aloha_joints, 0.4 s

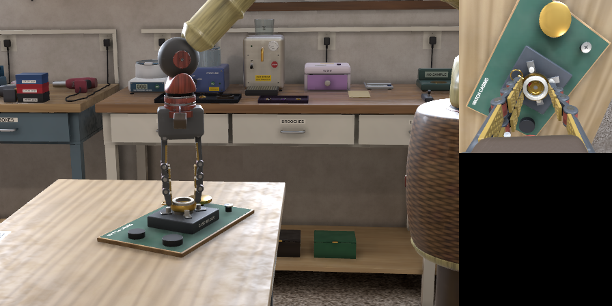R joints -41 43 23 68 1 45 98, 564 464 75, -1 1 -100, -85 -53 0, 45. Torso joints 303. Camera -165 1702 492, 44 -87 -23, -90 -44 -2
[-0.710, 0.758, 0.407, 1.181, 0.018, 0.788, 1.704, 0.34, 0.303]

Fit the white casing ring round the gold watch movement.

[-0.710, 0.756, 0.407, 1.183, 0.017, 0.791, 1.700, 0.46, 0.303]
